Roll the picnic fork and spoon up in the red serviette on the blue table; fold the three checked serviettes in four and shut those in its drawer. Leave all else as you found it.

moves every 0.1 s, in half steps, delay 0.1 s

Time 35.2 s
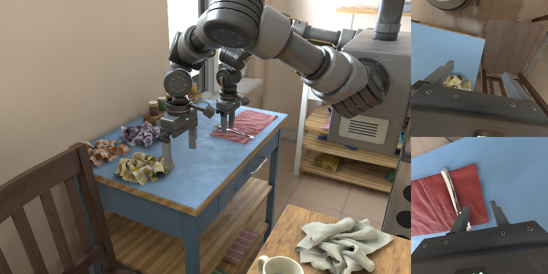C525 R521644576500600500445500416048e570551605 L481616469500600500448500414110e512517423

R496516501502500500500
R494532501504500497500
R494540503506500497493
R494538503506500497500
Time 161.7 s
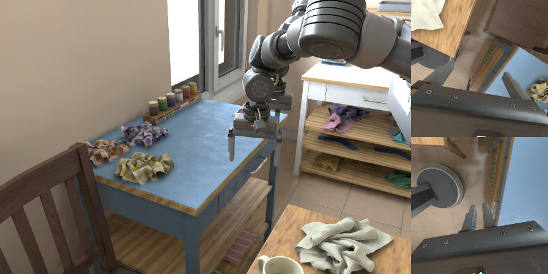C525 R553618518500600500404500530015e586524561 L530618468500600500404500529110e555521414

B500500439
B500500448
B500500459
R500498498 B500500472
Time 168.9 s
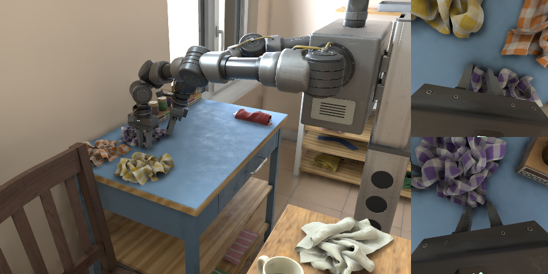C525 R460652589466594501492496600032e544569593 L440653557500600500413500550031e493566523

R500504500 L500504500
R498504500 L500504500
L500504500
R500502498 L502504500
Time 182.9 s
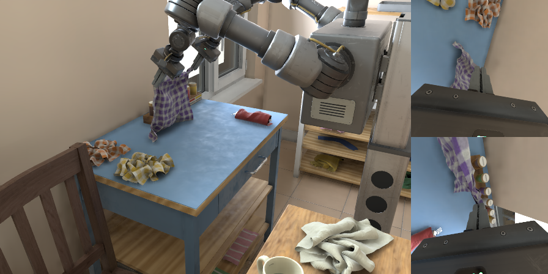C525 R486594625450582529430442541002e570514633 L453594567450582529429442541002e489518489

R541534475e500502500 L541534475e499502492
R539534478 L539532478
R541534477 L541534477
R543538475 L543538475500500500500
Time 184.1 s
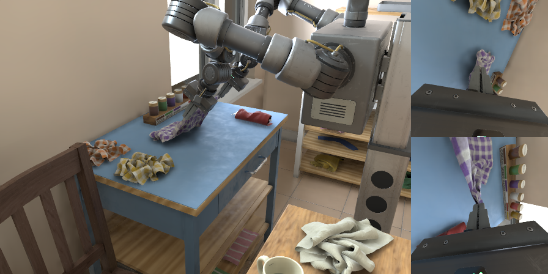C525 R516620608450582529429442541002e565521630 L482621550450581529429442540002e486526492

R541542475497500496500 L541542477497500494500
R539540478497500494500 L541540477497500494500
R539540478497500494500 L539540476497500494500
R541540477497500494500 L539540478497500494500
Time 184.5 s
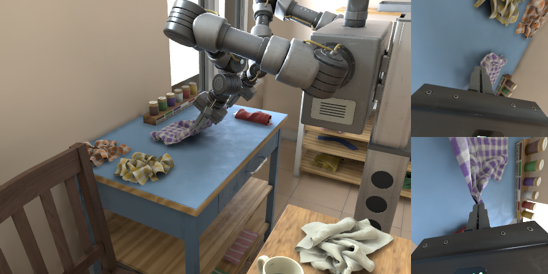C525 R524629603453584527428445542002e560526626 L491630545452584528427445541002e486531498

R541540475497500494500 L541540477497500494500
R541540475497500494500e476526465 L541542477497500496500
R539540478497500494500 L541540477495500497500
R541538475497500494500 L541536475495500495500
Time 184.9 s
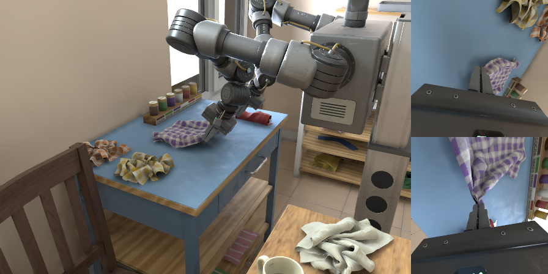C525 R533638598456586525426449543002e555532621 L499639540455586526426448543002e487538505

R541534477497500494500 L541534477497500492500
R539532476497500492500 L539534478497500492500e511526535
R539532476497500492500 L541534475495500493500e517526542
R541532477497500492500 L541532477495500493500
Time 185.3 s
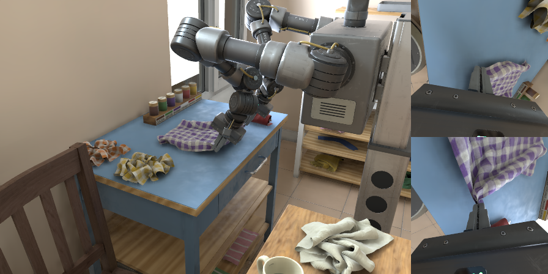C525 R541646592460589523423454545002e551539615 L508646535460588524423453544002e489544514

R539532480495500495500 L537530480497500494500e521524541
R522518486497500496500 L522518486497500496500
R509506495
hold
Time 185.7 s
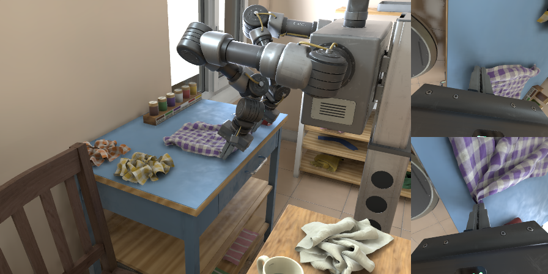C525 R548651589463590521422457546002e548545610 L514651532463590521422457545002e493549522

hold
hold
hold
R498502500 L500500502
L498502500
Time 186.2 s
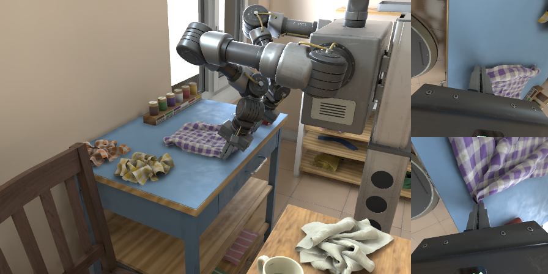C525 R548651589463590521422457546002e548545610 L514651532463591521422458545002e493549522

R498502500 L498502500
hold
hold
hold
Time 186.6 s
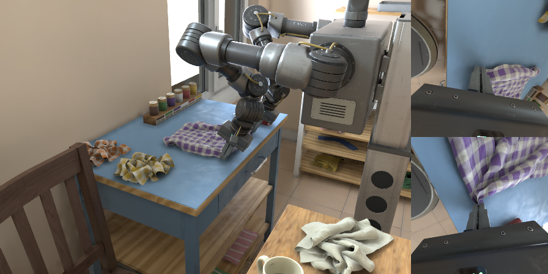C525 R547651589463590522422457545002e548546610 L514651532463591521422458545002e492549521

hold
R500498502500500500522 L500496500500500500522
R502496502 L500494498
R502496502 L500494498
R502496502 L498494498
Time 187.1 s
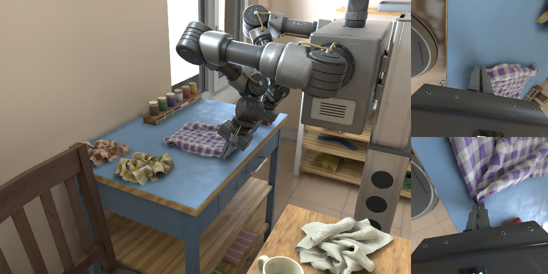C525 R548651589463590521422457546010e548545610 L514651532463591521422457545010e492549521

R501496504 L497496496
R503494506498500498500 L499494494
R509478507495500493500 L498480486497500492500e486464464
R516462510492500487500 L499464480492500487500e495402456
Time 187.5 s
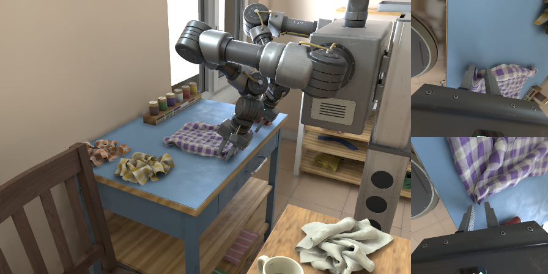C525 R548649590464591520421459546024e549544612 L514649530464591521421458545024e492547520

R518452511491500483510 L501454478489500483510e531354479
R504450516491500483500 L491448491489500483500e526366456
R477446522490500485500 L472442514491500483500e491414402
R455444523490500485500 L457442525493500483500e471454379
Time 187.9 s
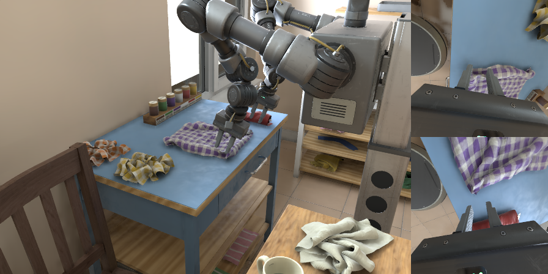C525 R550639593475596515417471548034e557533625 L512639528474596514417470548034e495523512

R449442522492500485500 L451442524494500485500e473480391
R453442523492500485500 L451442524492500485500e480494412
R456442527492500485500 L455440525492500485500e488502433
R456442529492500487500 L458440527492500485500e490506451
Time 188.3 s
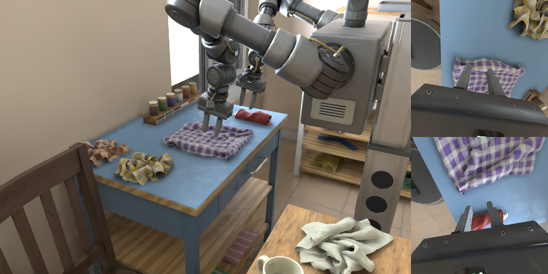C525 R539626598486599508415484550034e568523638 L501626533486599509415483549034e489517489

R454444527492500487500 L455444525492500485500e498496474
R451444526492500485500 L453444525492500485500
R451444526492500485500 L453442525492500487500
R467458519495500491500 L469458519495500491500
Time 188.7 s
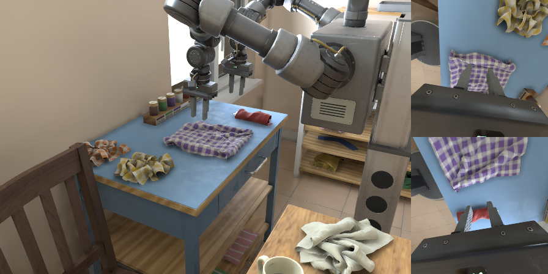C525 R529614604497600502414496550034e574517640 L492614539497600503413496550034e489516482

R485480508497500496500 L485480510
hold
hold
hold
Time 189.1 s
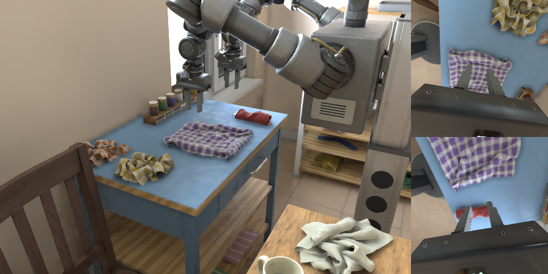C525 R526610606500600499414500550034e574515639 L489610541500600501413499550034e490513484

hold
R482534503500500500540 L487534510498500500540
R462568504500500500540e459546482 L473568520498500500540
R452586503500500498540 L466586526498500498540
R452584503500500500540 L464586528500500500540
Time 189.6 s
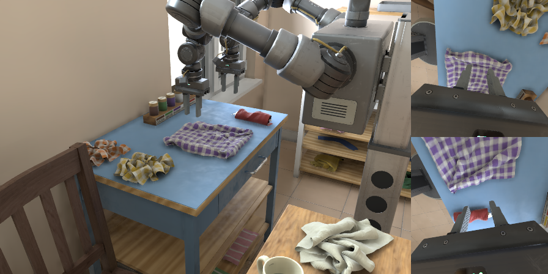C525 R523617606500600500414500550052e570520637 L486616543500600500413500550042e488518488

R456580503500500502540 L467582525500500500540e479576532
R458578502500500502529 L471578525500500500539
R456580501 L469580525
R456578503 L469580525500500502500e493574531
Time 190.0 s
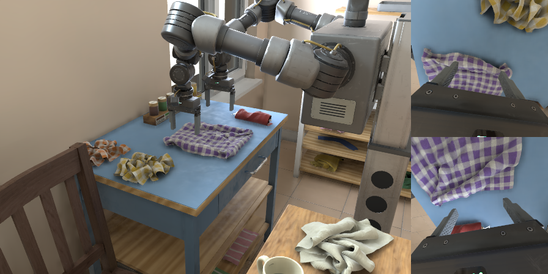C525 R514633607500600499413501550102e560534632 L480633548501600499413501550092e484534496

R472556502 L480558515e495558519
R492534501 L495534505e497534509
R502520498 L502518500e498518502
R504520497 L504520499
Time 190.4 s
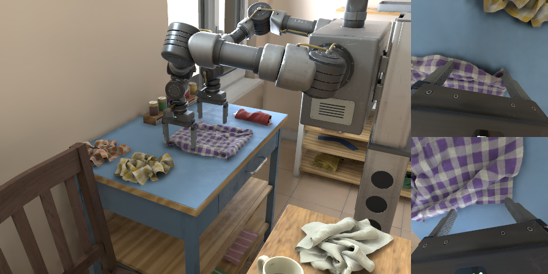C525 R506648607501600499413501550110e556545628 L474648552500600499413501550110e483546500

R500524500 L500522500
R498522502e499524504 L498522500
R500512500502500500500e498518502 L500514500
R502504500
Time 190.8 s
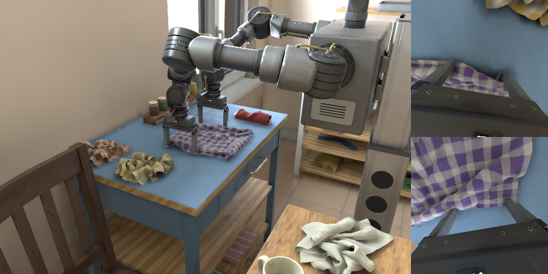C525 R506652607500600500413500550110e555549629 L475652552500600499413500550110e483549501

hold
hold
hold
hold
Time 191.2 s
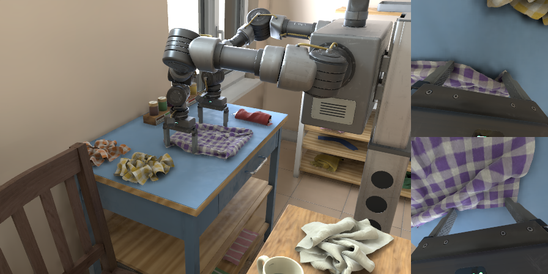C525 R507653607500600500413500550110e555550628 L475653552500600499413500550110e483549501

L500500500
R500500500
R500502500 L500502498
R500504500 L500504500
hold
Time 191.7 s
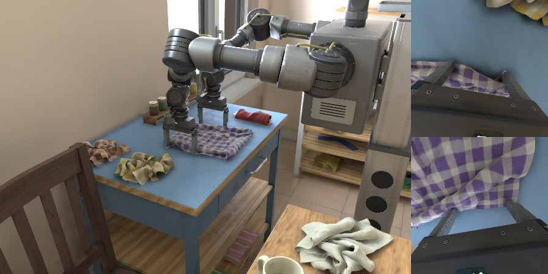C525 R507653607500600500413500550110e555550628 L475653552500600499413500550110e483550501

R500502500 L502502500
R500502500
R500504500
R502504502 L500502498
R503504506 L497502494
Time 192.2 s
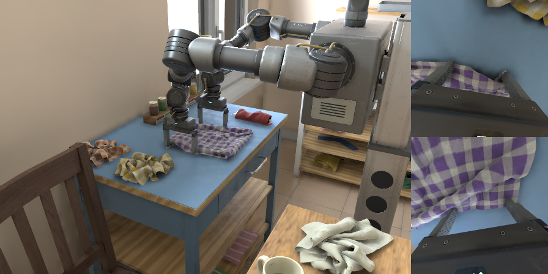C525 R507654607500600500413500550110e555551628 L475653552500600500413500550110e483550501

R503504508 L495502493
R505502509 L495502493
R505502509 L495502493
R504504510 L495502493
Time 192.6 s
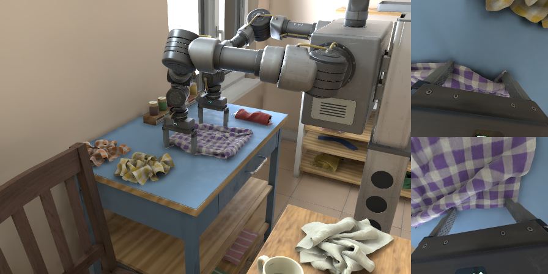C525 R507654608500600500413500550110e555551629 L474653551500600500413500550110e483550500

R504502510 L493502493
R504502510 L493502493
R504502510 L493502493
R504504510 L495502493
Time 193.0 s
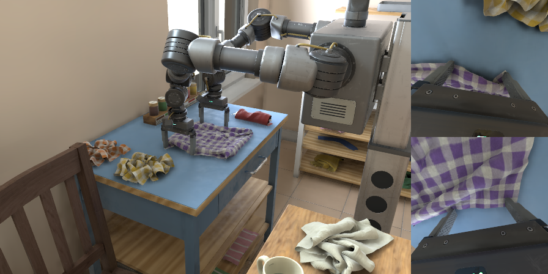C525 R508654610500600500413500550110e556551630 L473653550500600500413500550110e482550499

R503502508 L495502491
R503502508 L495502493
R504502510 L495502493
R504502510 L495502493
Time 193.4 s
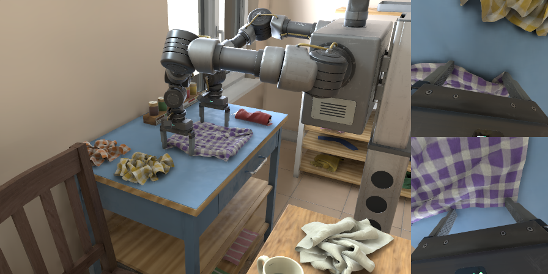C525 R508654611500600500413500550110e556551632 L472653548500600500413500550110e482550498

L495502495
hold
hold
hold
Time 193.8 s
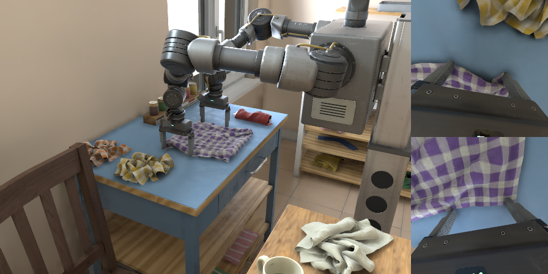C525 R509654612500600500413500550110e557550632 L472653547500600500413500550110e482550497

R500474502 L498474500
R506448499500500500490 L504448497500500500490
R526442486500500500460 L526442488500500500460
R550452472500500500460 L553452476500500500460
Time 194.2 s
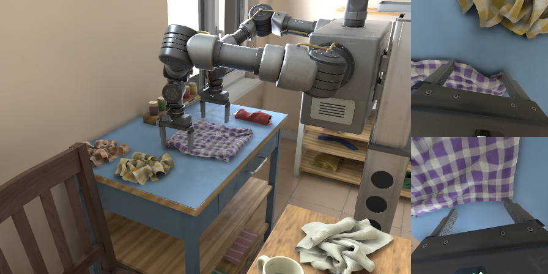C525 R509648612500600500413500550105e558547633 L472648547500600500413500550108e482546496

R562456466500500500460 L564456470500500500460
R562458466500500500460e523458521 L564458470500500500460e503462469
R562458466500500498469e523458515 L562458470498500498465
R561458464e520462511 L562458470
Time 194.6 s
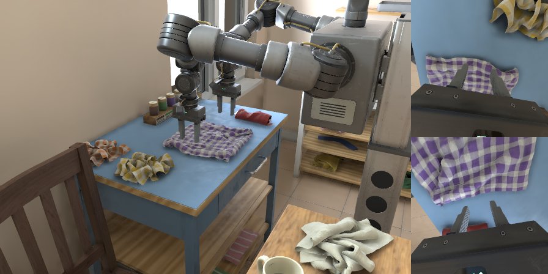C525 R522637605500600500413499550040e563538638 L485637541499600500413500550043e482538488

R563458464e520464511 L564458470
R562458466e520464509 L564460470
R562458466e519462507 L564458470
R558462469 L560460472
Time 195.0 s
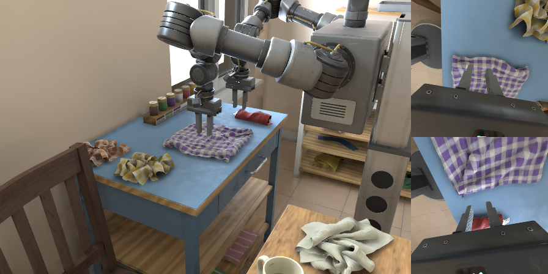C525 R536628598500600500414500550030e567530640 L499628534500600499413500550029e483531484

R537476480 L538476482
hold
hold
hold
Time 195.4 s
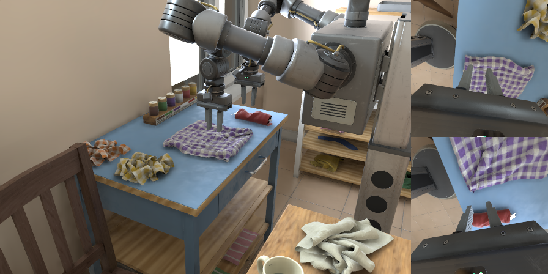C525 R542624594500600500414500550030e570525640 L506624531500600499413500550029e484526482

hold
L502498500
R502498498 L504498499
R502500498 L502498500
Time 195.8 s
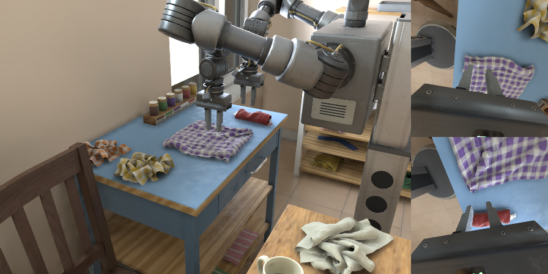C525 R542624594500600500414500550030e569526640 L506624531500600499413501550029e484526482

hold
hold
hold
L471514519502500500522
L439528536
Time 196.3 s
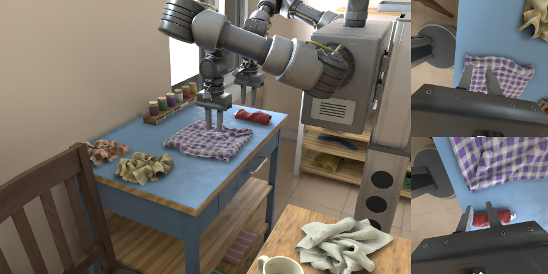C525 R542624594501600500413500550030e569526640 L506624531500600499413501550029e484526482

R498500500 L426536544
L426536544e497526531
L428534544500500502500
L428534544
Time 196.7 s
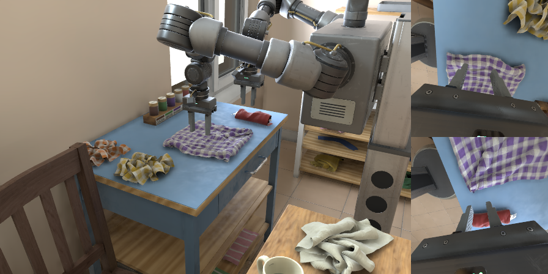C525 R542624594501600500414500550030e569525640 L492631539501600500413501550051e483533486

L428534544
L426536542
L426536544502500502500
L431534541e507532547
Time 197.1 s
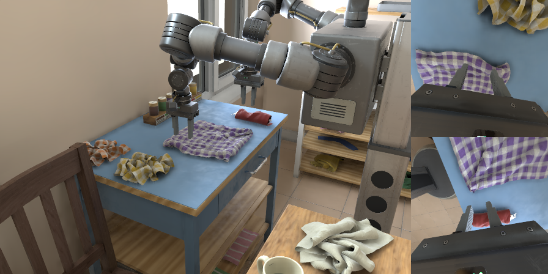C525 R542624594500600500413500550030e569525640 L476638548501600499413501550051e483540495

L458532527e508522539
L485530510e503520518
L498530502
L500530500
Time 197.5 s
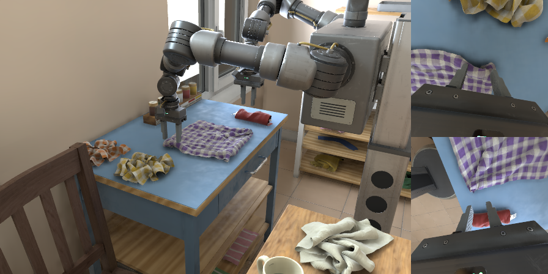C525 R542624594501600500413500550030e569526640 L467644554500600500413500550051e484545502

L500530500
L502528500
L502518500
L500506500
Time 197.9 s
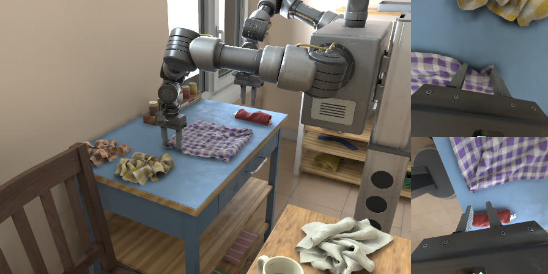C525 R542624594501600500413500550030e569525640 L467652554500600500413500550051e484550503

hold
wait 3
L498500500
hold
hold
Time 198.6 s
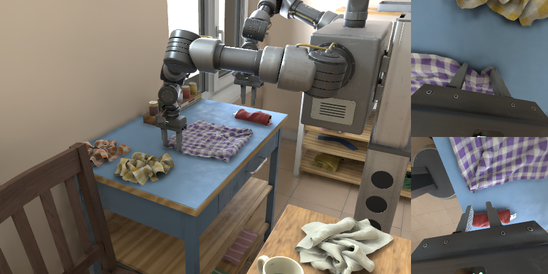C525 R542624594501600500413500550030e569525640 L466652554500600500413500550051e484551503

hold
L500502500
hold
L500502500
L500504500
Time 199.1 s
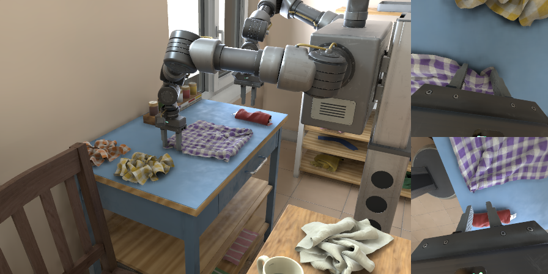C525 R542624594501600500413500550030e569525640 L466653554500600500413500550051e484551503

hold
L502504500
hold
hold
L498502500500500500506
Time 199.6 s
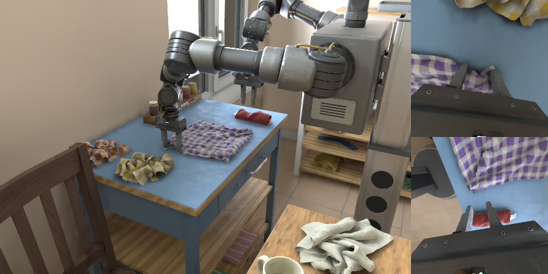C525 R542624594501600500413500550030e569525640 L466653554500600500413500550051e484552504

L496502501
L494504501500500500510
L494502501
L494502501500500500505
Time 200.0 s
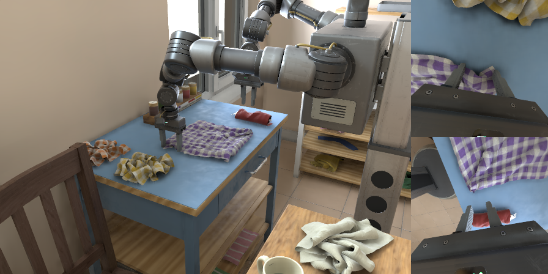C525 R542624594500600500413500550030e569525640 L466653554500600500413500550062e484552504

L492504501
L492502501500500500505
L492502501
L492502501500500500505
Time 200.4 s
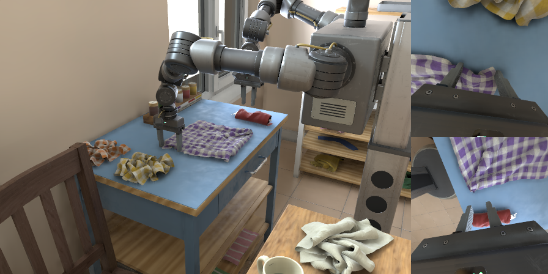C525 R542624594500600500413500550030e569526640 L465653555501600500413501550071e484552505

L492502501
L492502501498500502505
L492502501
L494502501
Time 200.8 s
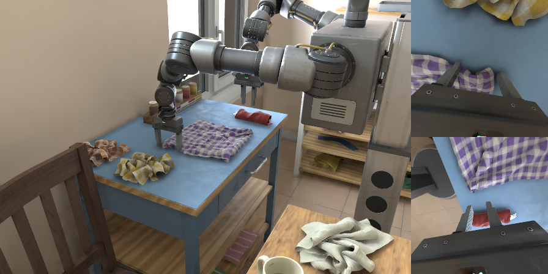C525 R542624594500600500413500550030e569526640 L463653555500600500413500550082e484552505

hold
hold
hold
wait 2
R508538497 L498470498
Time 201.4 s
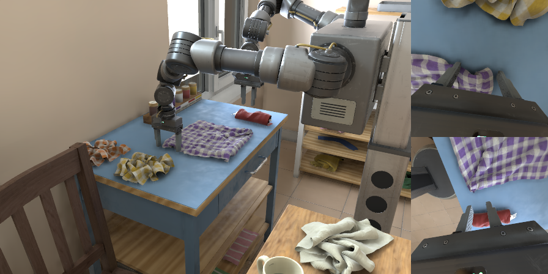C525 R542624594500600500413500550030e569525640 L463653555500600500413501550082e484553506

R515570494498500502500 L501442494502500502460
R513560494 L530452483502500502460
R508528497 L564476470500500500460
R506514497 L579488461500500500463e491474457
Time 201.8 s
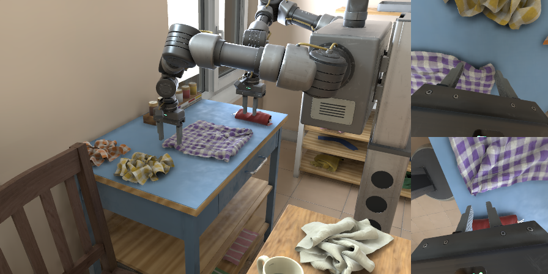C525 R544635593500600499413500550030e567534641 L467645553500600500413499550064e483546501

R504512497 L581490459e491482457
R504512499 L579490463e492490463
R504514501 L579492463e495488470
R504514499 L579492463
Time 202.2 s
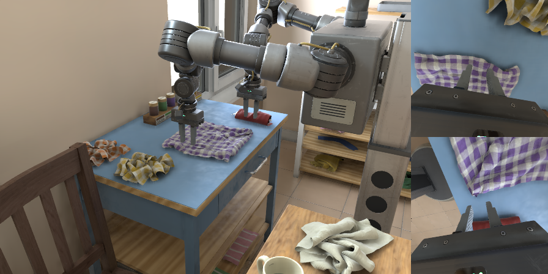C525 R545637593500600499413500550030e566536641 L484643544499600501413499550034e481543492

R504512499 L581490461
R502512500 L581488461
R504514499 L579490461
R504514499 L579492463e503488504
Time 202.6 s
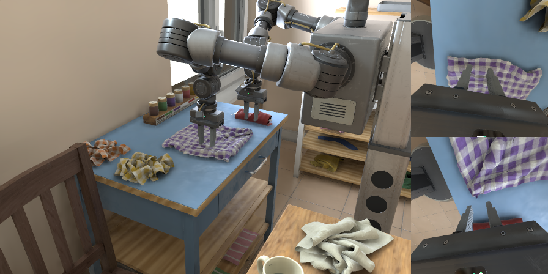C525 R546640592499600499414500550030e565539641 L502641536499600501413499550034e481541488

R502512500 L574492466
R502506500 L547494479
hold
R500500500
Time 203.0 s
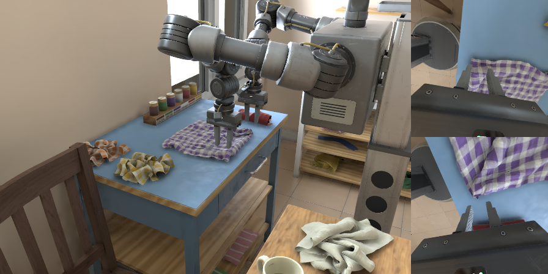C525 R547642592499600499413500550030e565541641 L514639530499600501413499550034e482539489

hold
hold
hold
R500500502
hold
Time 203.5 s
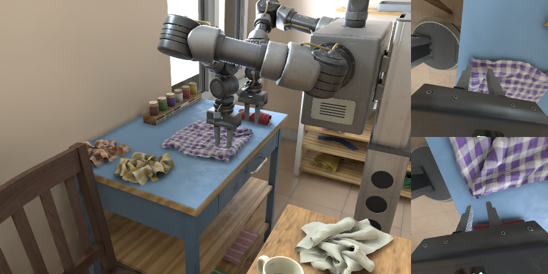C525 R547642592499600499413500550030e565541641 L514639530500600501413499550034e482539489

hold
hold
R500510500 L504514499500500500496
R500520498e493510493 L508526497
R500524498 L510532496
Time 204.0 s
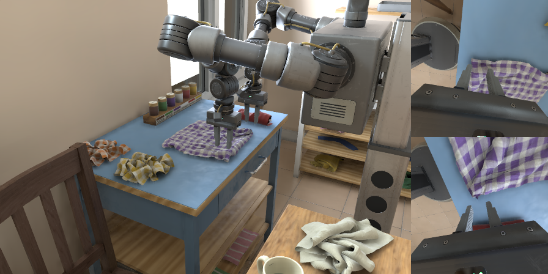C525 R546643593499600499414500550030e565542642 L514640530500600501413499550031e481540490

R500524498 L510532496
R502524500 L510530498
R502522500502500498500 L508530499
R502524498 L510532496498500500500
